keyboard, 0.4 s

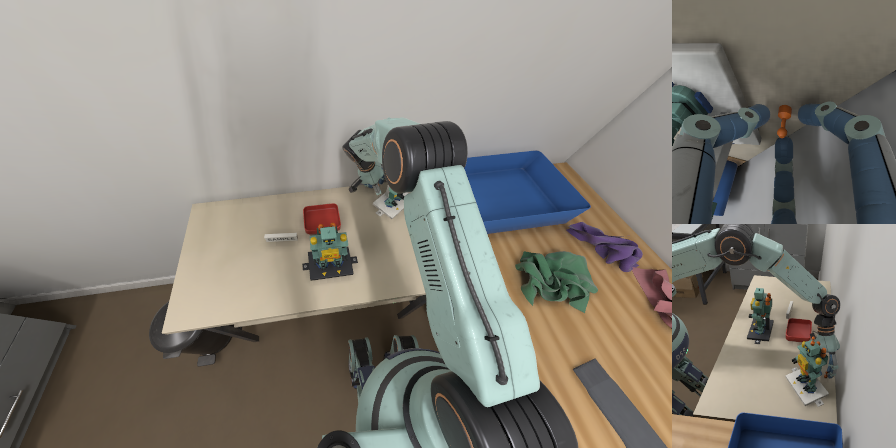R 163 679 601, 38 91 19, -21 -11 97, 30, tips 0 -23 147, 20 12 147, -20 11 147. Base. Camera 705, 0 85 53, 100 0 0

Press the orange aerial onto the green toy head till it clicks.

> f2 x2 thumb 0 3 0 index -2 -2 0 middle 3 -2 0
